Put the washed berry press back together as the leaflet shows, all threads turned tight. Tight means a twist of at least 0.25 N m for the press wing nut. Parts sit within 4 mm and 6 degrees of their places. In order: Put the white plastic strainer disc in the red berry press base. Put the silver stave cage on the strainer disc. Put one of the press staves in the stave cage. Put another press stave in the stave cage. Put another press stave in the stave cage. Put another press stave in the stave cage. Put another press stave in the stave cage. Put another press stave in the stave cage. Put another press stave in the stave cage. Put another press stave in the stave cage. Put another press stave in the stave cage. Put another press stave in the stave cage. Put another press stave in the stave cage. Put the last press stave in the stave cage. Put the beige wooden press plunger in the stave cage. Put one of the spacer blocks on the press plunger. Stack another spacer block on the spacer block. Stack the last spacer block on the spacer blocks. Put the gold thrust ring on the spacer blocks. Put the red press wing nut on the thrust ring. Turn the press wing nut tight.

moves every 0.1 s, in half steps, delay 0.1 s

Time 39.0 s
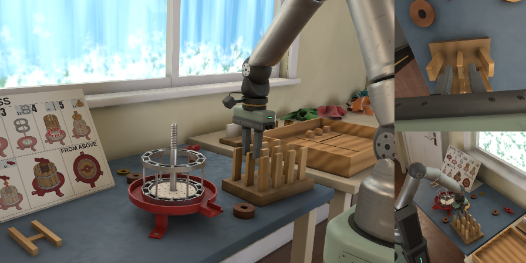C514 R540581511500600500437500578014e575459457

R500504500
R500502500
R500486500
R500468500
R500462497500502500500
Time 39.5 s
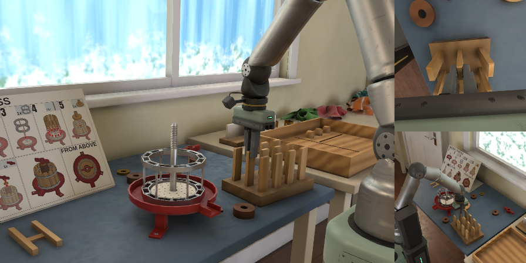C514 R540579511500600500437500578009e575459456

R499466493499506498500
R492466478499514498500
R486460457500522500500
R479448437500532500500
R474438423500542500500
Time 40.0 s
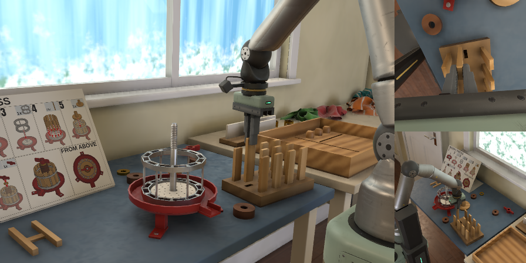C514 R538569504500600500448500586009e577455447

R464432418500546500500
R460430419499546498500
R451430424497548500500
R440432430498548501500
R432436436500548500500
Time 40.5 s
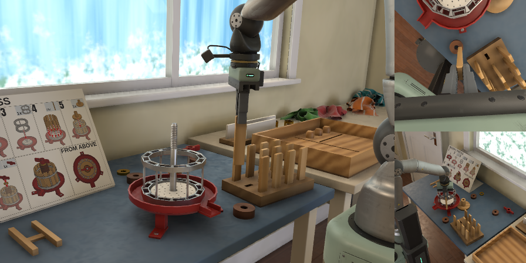C514 R527549482500600500491500600009e584450428

R425440443499548498500
R414448452499548498500
R402460459500550500500
R393478471500552500500
R391494483500550500500e436520548
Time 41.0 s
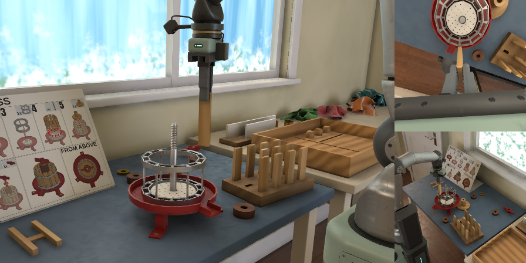C514 R503535468501600500537500593009e580450426

R394508494500546503500
R405514500500542503500
R429514501501532502500
R456512503501520502500
R480506501
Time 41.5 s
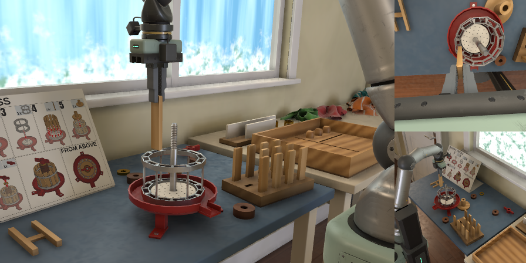C514 R479538466501600500569500573009e562457437

R493502501500502500500
hold
hold
hold
R503520500501500502500
R504540499
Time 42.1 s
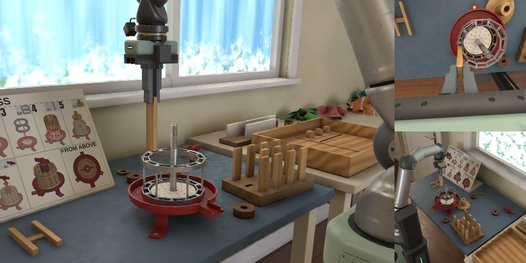C514 R477538466501600500570500571009e560458438

R503548497501500502500
R502552499
R500566500
R498582501
R500582500e476516522
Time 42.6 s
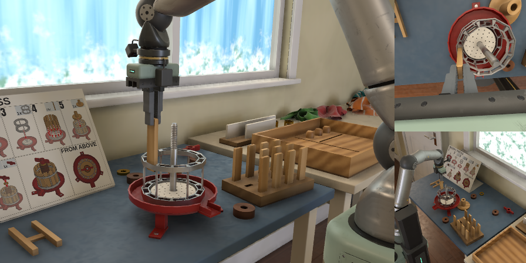C514 R477552466500600500570500571009e557459439

R500570500
R500552500
R499538498
R500518500
hold
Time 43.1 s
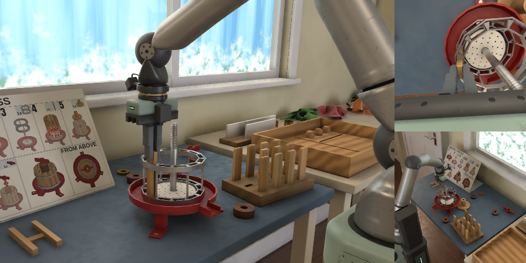C514 R477569466499600501570500571009e551463443

hold
R502490499
R502468499
R500444500
R500434500
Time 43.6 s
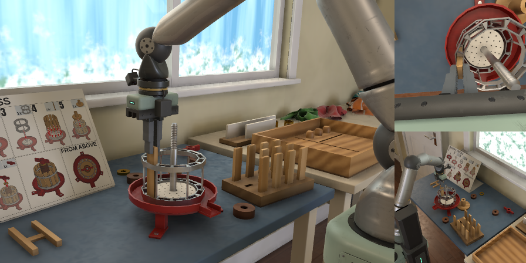C514 R477564466499600501570500571009e552462442

R500434500
R500432500
R500434500
R500434500
R500442500
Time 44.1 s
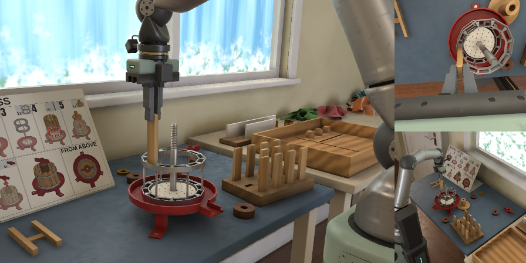C514 R477546466499600501570500571009e558458438

R500454500
R500476500
hold
R500500500
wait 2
R500520500
